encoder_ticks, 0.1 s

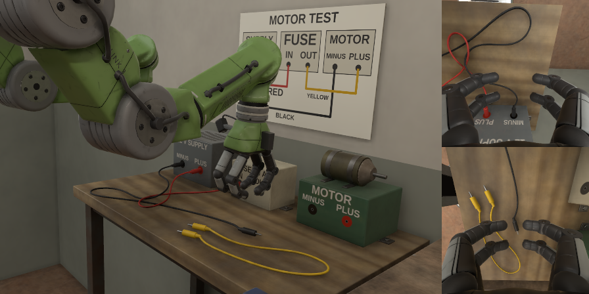R joints -11 -19 46 84 129 142 135, 424 -111 76, 0 7 -100, 100 4 0, 22, tips 18 -19 131, 18 19 130, -18 19 130, -18 -19 130. L joints 11 -25 56 79 54 -141 -46, 421 264 84, 0 0 -100, 0 100 0, 50, tips 18 33 132, 18 -33 132, -18 -33 132, -18 33 132. Torso joints 822. Base. Camera -144 -673 336, 65 73 -21, 75 -66 4
1918,1828,2570,3002,3513,3660,3586,22,18,-19,131,18,19,130,-18,19,130,-18,-19,130,2172,1764,2682,2941,2666,447,1522,50,18,33,132,18,-33,132,-18,-33,132,-18,33,132,822,0,0,2048

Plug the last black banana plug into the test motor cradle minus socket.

1913,1832,2564,3005,3519,3656,3597,22,18,-19,131,18,19,130,-18,19,130,-18,-19,130,2172,1764,2682,2941,2666,447,1522,50,19,33,133,18,-34,131,-18,-33,133,-18,33,132,822,0,0,2048
